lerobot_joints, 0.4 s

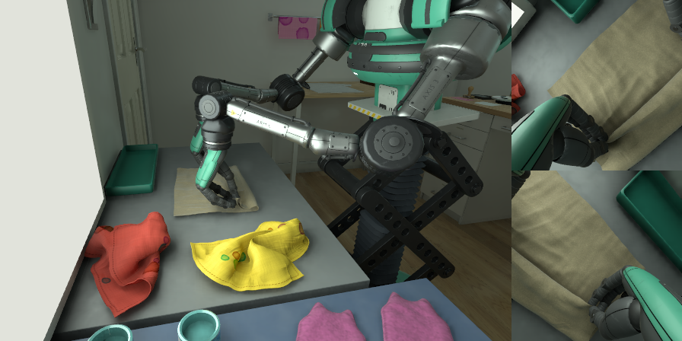R joints 38 18 -36 88 30 -101 27, 464 -119 750, -57 -7 -82, 82 8 -57, 0, tips 16 46 120, 21 58 125, 4 55 124, -13 53 122, -28 55 109. L joints 38 13 -37 85 27 -101 29, 462 82 746, -57 7 -82, -81 9 57, 0, tips 16 -37 125, 22 -49 125, 7 -48 126, -12 -47 122, -28 -48 110. Torso joints 238. Base. Camera 562 718 1089, -22 -89 -39, -97 23 2
{"right_j1.pos": 37.7, "right_j2.pos": 18.3, "right_j3.pos": -35.6, "right_j4.pos": 87.7, "right_j5.pos": 30.1, "right_j6.pos": -100.9, "right_j7.pos": 27.3, "right_grip.pos": 0, "right_thumb_x.pos": 15.6, "right_thumb_y.pos": 45.8, "right_thumb_z.pos": 120.3, "right_index_x.pos": 20.9, "right_index_y.pos": 57.7, "right_index_z.pos": 124.8, "right_middle_x.pos": 4.0, "right_middle_y.pos": 55.0, "right_middle_z.pos": 123.6, "right_ring_x.pos": -12.8, "right_ring_y.pos": 52.6, "right_ring_z.pos": 121.8, "right_little_x.pos": -28.0, "right_little_y.pos": 54.5, "right_little_z.pos": 109.1, "left_j1.pos": 38.4, "left_j2.pos": 13.2, "left_j3.pos": -37.1, "left_j4.pos": 85.1, "left_j5.pos": 27.4, "left_j6.pos": -100.9, "left_j7.pos": 28.7, "left_grip.pos": 0, "left_thumb_x.pos": 15.8, "left_thumb_y.pos": -37.3, "left_thumb_z.pos": 125.3, "left_index_x.pos": 22.4, "left_index_y.pos": -48.9, "left_index_z.pos": 125.2, "left_middle_x.pos": 6.6, "left_middle_y.pos": -47.8, "left_middle_z.pos": 126.3, "left_ring_x.pos": -12.4, "left_ring_y.pos": -47.0, "left_ring_z.pos": 121.5, "left_little_x.pos": -27.9, "left_little_y.pos": -48.4, "left_little_z.pos": 109.6, "t1.pos": 237.9, "forward.pos": 0.0, "left.pos": 0.0, "turn_left.pos": 0.0}

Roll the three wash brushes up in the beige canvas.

{"right_j1.pos": 36.8, "right_j2.pos": 19.1, "right_j3.pos": -35.6, "right_j4.pos": 89.6, "right_j5.pos": 28.9, "right_j6.pos": -98.5, "right_j7.pos": 27.6, "right_grip.pos": 0, "right_thumb_x.pos": 16.8, "right_thumb_y.pos": 50.3, "right_thumb_z.pos": 118.7, "right_index_x.pos": 20.8, "right_index_y.pos": 50.0, "right_index_z.pos": 121.9, "right_middle_x.pos": 4.0, "right_middle_y.pos": 54.2, "right_middle_z.pos": 123.3, "right_ring_x.pos": -12.8, "right_ring_y.pos": 52.5, "right_ring_z.pos": 121.8, "right_little_x.pos": -27.9, "right_little_y.pos": 54.5, "right_little_z.pos": 109.1, "left_j1.pos": 37.6, "left_j2.pos": 14.0, "left_j3.pos": -37.2, "left_j4.pos": 86.7, "left_j5.pos": 26.1, "left_j6.pos": -98.3, "left_j7.pos": 28.9, "left_grip.pos": 0, "left_thumb_x.pos": 18.8, "left_thumb_y.pos": -69.9, "left_thumb_z.pos": 110.6, "left_index_x.pos": 18.6, "left_index_y.pos": -31.5, "left_index_z.pos": 117.4, "left_middle_x.pos": 5.1, "left_middle_y.pos": -38.4, "left_middle_z.pos": 121.2, "left_ring_x.pos": -12.4, "left_ring_y.pos": -47.7, "left_ring_z.pos": 121.5, "left_little_x.pos": -27.7, "left_little_y.pos": -49.3, "left_little_z.pos": 109.6, "t1.pos": 237.9, "forward.pos": 0.1, "left.pos": 0.1, "turn_left.pos": 0.0}
